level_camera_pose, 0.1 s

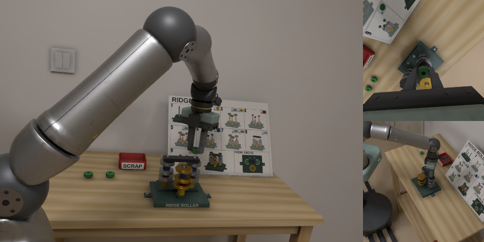R 82 321 928, 0 100 0, 84 0 -55, 28. Base. Camera 1319, 3 25 97, 99 -12 0
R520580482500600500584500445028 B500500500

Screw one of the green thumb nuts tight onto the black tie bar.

R521580482500600500584500445018
